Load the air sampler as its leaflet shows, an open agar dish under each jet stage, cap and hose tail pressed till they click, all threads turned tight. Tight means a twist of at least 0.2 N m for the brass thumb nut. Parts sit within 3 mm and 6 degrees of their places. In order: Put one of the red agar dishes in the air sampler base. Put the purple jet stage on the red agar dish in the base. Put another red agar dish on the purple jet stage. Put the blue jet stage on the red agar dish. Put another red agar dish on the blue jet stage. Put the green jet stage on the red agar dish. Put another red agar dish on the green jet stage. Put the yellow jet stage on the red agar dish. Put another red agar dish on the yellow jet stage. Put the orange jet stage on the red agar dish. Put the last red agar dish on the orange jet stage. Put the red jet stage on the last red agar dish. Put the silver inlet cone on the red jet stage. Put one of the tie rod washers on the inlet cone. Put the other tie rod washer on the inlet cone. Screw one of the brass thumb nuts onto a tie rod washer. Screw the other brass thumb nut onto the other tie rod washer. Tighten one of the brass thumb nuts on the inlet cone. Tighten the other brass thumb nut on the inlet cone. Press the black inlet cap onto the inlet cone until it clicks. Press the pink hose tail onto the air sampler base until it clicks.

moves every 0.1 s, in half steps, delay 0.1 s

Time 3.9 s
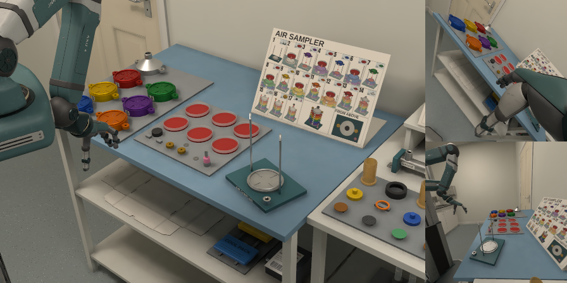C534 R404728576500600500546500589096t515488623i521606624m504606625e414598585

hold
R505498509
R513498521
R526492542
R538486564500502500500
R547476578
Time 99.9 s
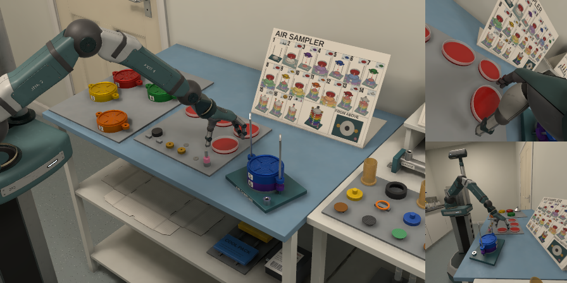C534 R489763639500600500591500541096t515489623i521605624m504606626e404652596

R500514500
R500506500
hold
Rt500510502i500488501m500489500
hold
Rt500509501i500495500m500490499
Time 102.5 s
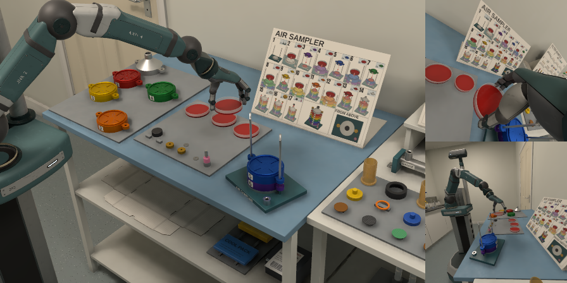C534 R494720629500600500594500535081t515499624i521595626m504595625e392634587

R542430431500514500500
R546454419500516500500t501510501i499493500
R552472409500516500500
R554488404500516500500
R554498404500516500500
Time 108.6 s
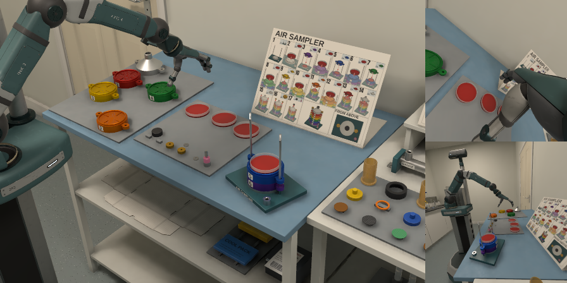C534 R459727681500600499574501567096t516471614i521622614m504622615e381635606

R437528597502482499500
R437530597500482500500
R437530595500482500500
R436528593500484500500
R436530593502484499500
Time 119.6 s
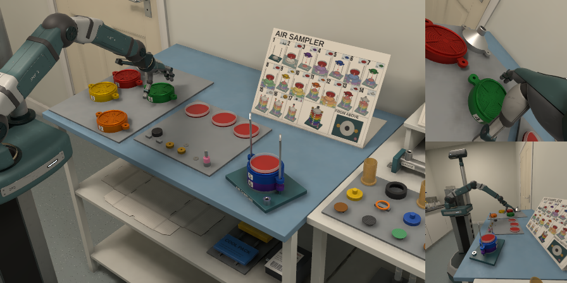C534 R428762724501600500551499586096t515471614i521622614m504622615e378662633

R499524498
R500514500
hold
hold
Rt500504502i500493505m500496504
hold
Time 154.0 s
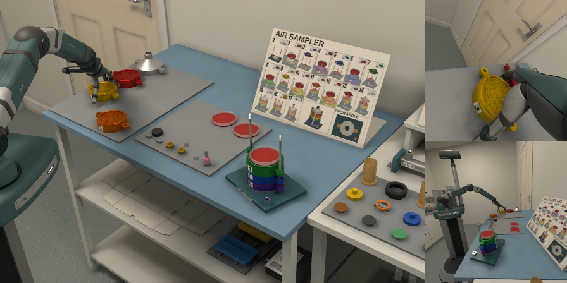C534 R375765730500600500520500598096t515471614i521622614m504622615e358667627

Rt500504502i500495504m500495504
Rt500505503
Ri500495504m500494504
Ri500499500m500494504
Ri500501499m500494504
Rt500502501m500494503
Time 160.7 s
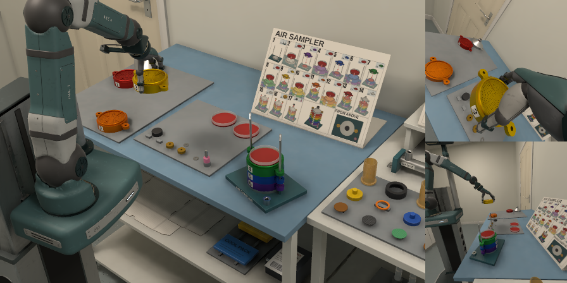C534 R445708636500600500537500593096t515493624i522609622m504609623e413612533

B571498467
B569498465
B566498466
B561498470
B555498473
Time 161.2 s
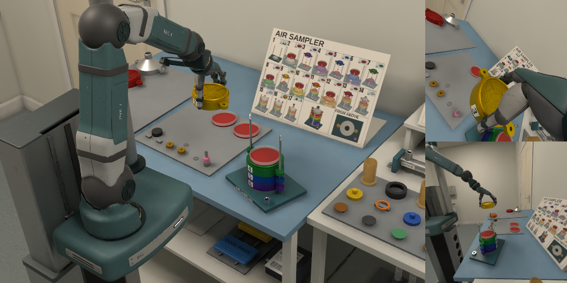C534 R488708608499600500548500588096t516493624i521609622m504609623e444612511

B549499476
B543499480
Rt500534501m502487501 B536499483
R498498501 B528499486
B519499491
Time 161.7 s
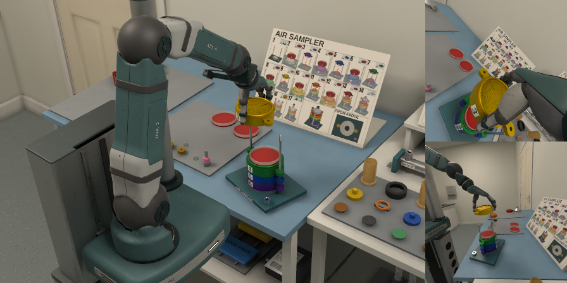C534 R514708587499600500555500584096t515493624i521609622m504609623e460612496

B510499496
R497500503
hold
hold
hold
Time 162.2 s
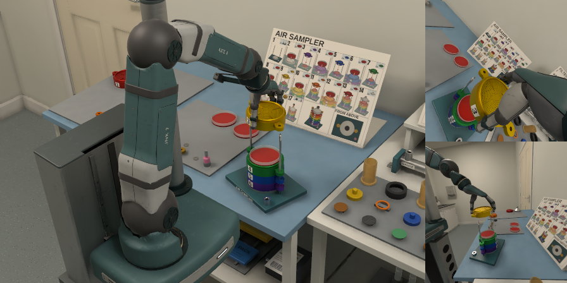C534 R517708585499600500555500583096t515493624i521609622m504609623e462612494

R496510501502494493500 B500500500
R491520505503486489500t499534501
R491524505503488489500
R495520504502492493500
R496518501
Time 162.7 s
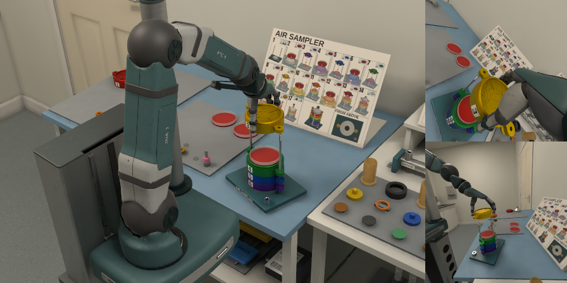C534 R516712585506600502549496587096t515493624i521609622m504609623e463613495

R498516501
R500516500
R500516500
R499516498
R499522498
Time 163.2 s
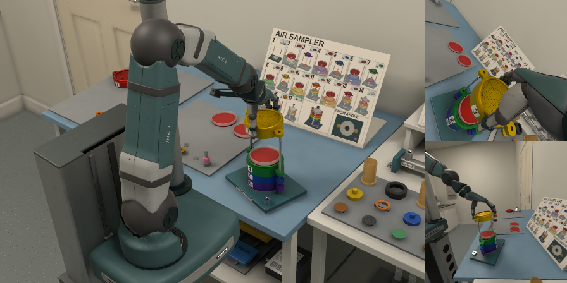C534 R516715586507600503548494587096t514493624i521610621m504609623e464613497

hold
R500520500t502535500i499474505m500488501
hold
hold
R504500499497502503500
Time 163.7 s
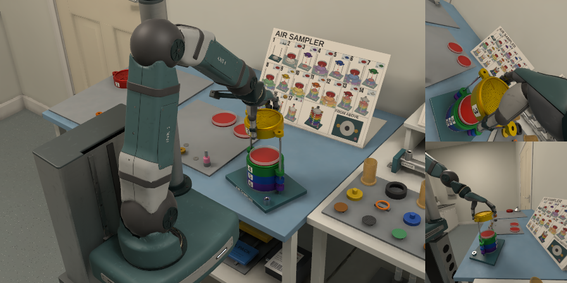C534 R516715586508600503548493587096t514495624i521610621m504610622e464613497

R509478495495504506500
R526462484496512507500
R539454469499518509500
R539468469499518509500
R531486478498514507500
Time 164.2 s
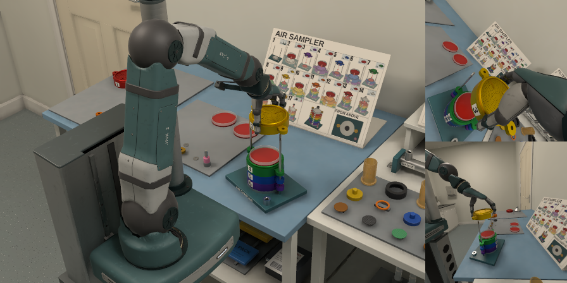C534 R521708582502600501557498582096t516495624i522611621m504611622e463612493

R517496488499508504500
hold
hold
R501500498
Rt500533500m501487502
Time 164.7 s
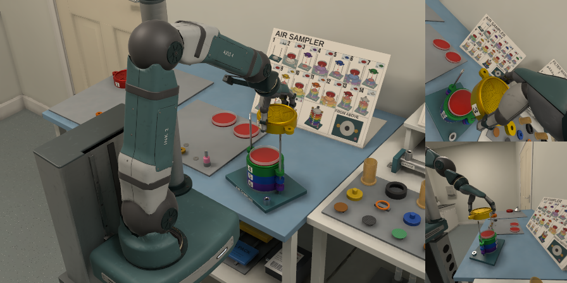C534 R524708580500600500561500579096t516495624i522611621m504611622e463612493

hold
R499498498500500500500
hold
R502500499
hold
hold
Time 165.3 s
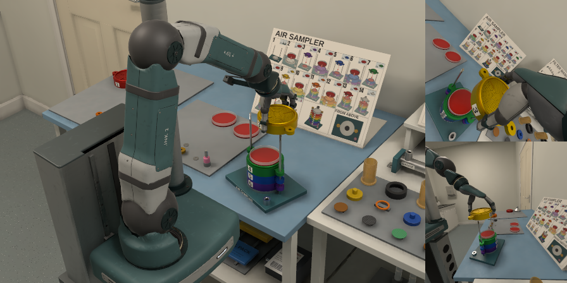C534 R525708579500600500561500579096t515495624i522611621m504611622e463612493

R499498498
B502500505
Rt499533500 B507500520
R500498500 B513500538
R500498500 B517501550
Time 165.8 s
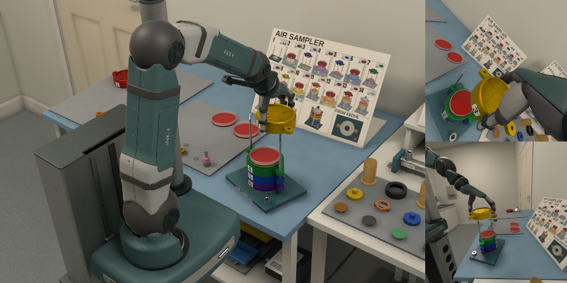C534 R522708582500600500557500582096t515495624i522611621m504611622e465612492

B517501549
R498500501 B513500537
hold
R500500500
R500498500
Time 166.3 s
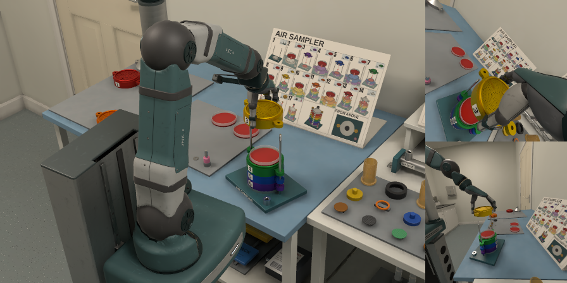C534 R515708586500600500548500588096t514495624i522611621m504611622e468612491

hold
hold
hold
hold
R501510498496500501500
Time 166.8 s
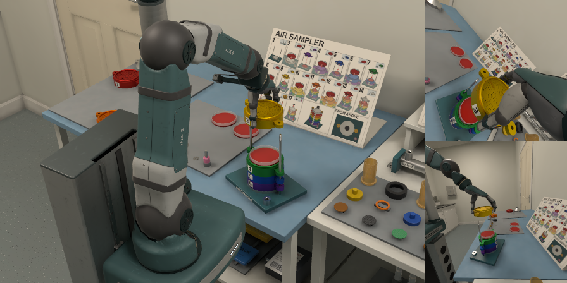C534 R516708586500600500548500588096t514495624i522611621m504611622e468612491

R503520497494500502500
R504522499494500502500
R502518499
R499516498
R499516498
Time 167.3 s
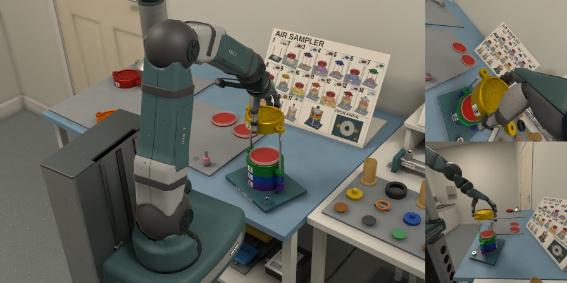C534 R516713586498600496548504588096t514495624i522611621m504611622e470613495

R500514500
R500514500
R500514500
R499516498
R499516496
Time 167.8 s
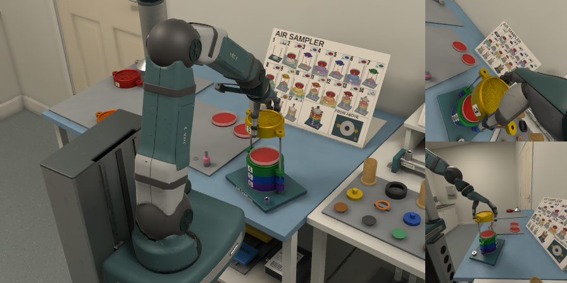C534 R517717586499600497548504588096t514496624i522611621m504611622e471614497

Rt502533501
hold
hold
R499508496
R498518494
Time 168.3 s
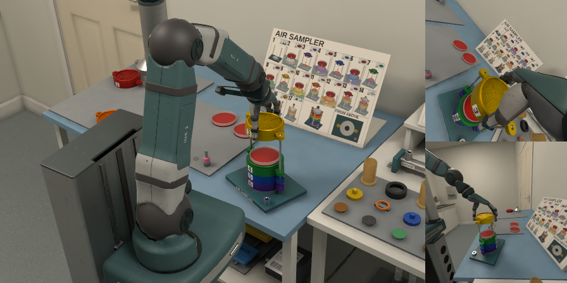C534 R517718586499600497548504588096t514495624i522611621m504611622e472614497

R498528494
R499534496t503533501
R499540496
R499540496
R499538496
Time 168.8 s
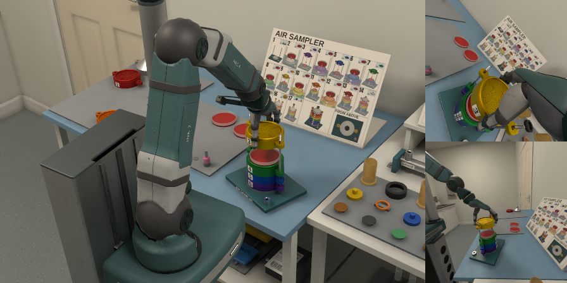C534 R517727586499600496548504588096t514495624i522611621m504611622e474616502

R499538496
R499538496
R499538496
R499536496
R499532496500500500500
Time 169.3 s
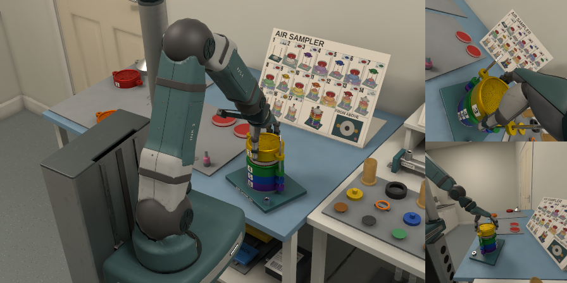C534 R517736586499600496548504588096t514495624i522611621m504611622e477619508

R499524496
R499518496
hold
R499504496
hold
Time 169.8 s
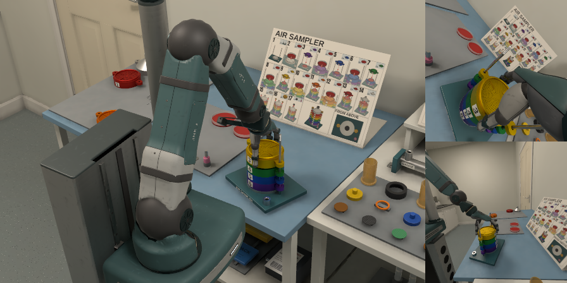C534 R517740586499600497548504588096t515495624i522611621m504611622e479620510

Rt503533501i497473506
R499498498
hold
R499498498
hold
R499498498500500500500
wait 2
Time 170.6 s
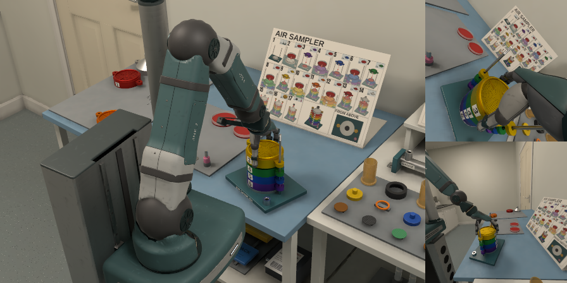C534 R516741586499600496547504588096t515495624i522611621m504611622e479620510

hold
Rt503532501i497474506m501488502
Rt501515502i499488504m501494501
Rt500499500i501500500m500501500
Rt500497500i500502498m500502498
Rt500496500i500503497m500504497
Rt500490497i499511491m500512491
R500500500t499484493i499513491m500513491
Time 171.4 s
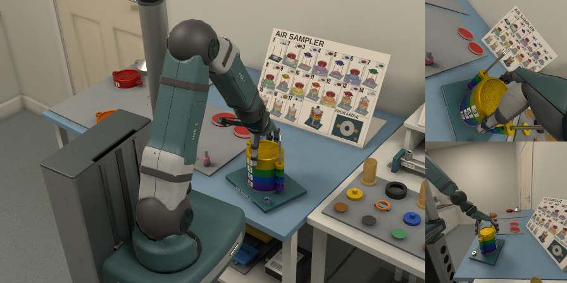C534 R516740586499600496547504588096t514490624i522614618m503614620e479620510

Rt499487493i500507496m501506496
Ri500498502m501498502
Ri500493506m500494505
Rt502499499
Ri500497502
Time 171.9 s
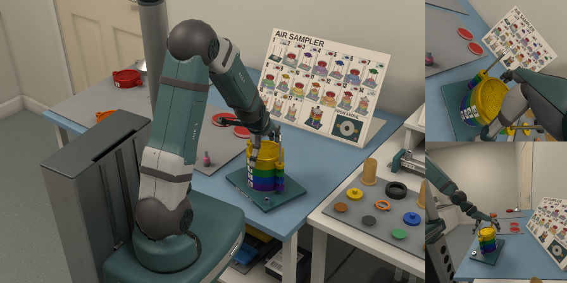C534 R516740586499600496547504588096t513476616i521620616m504620617e479620510

hold
R499486498
R501466496
R501440496
R499416498
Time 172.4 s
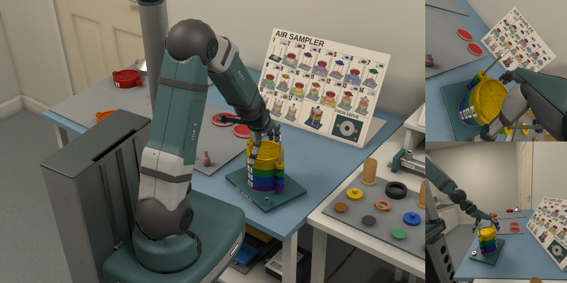C534 R516736586499600496548504588096t515476616i521618617m504618618e476618506

R506402505
R515398514500502500500m500499501
R533412532500504500500t500508505i500489507m500488507
R553434551502506499500t500511506
R569460567502506499500t500510506i500489506m500493504
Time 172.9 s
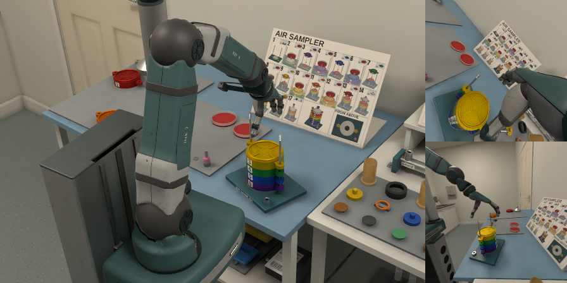C534 R521712590499600497549503587096t515479619i521614620m504613622e474615500

R575482573502506499500t500507504m500496502
R577496575504506499500t500503500i500494502m500495501
R579500574504506499500t500514502i500487504m500491502
R579500572503504497500t500503501i500501500m500499500
R577502575503504497500t500500501i500504499
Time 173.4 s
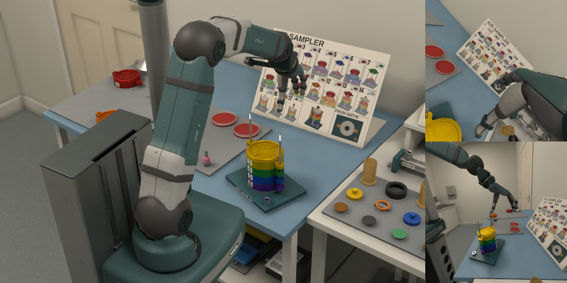C534 R541708610499600498554502584093t515492623i521599626m504602626e486625516

R577502573504504499500i500506498
R574502570502504499500t500496499
R562500558
R544500543501502498500
R526500523
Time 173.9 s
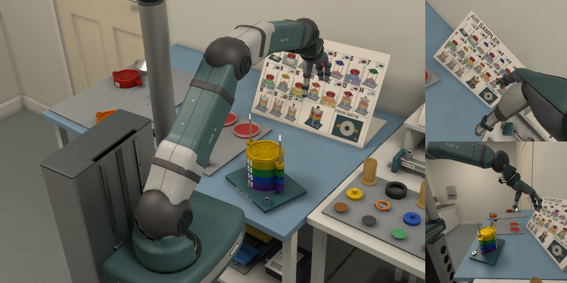C534 R559708627499600499556501583096t515489623i521605624m504605625e497642530

R511500509
hold
R499500498502500499500
R499500498
hold
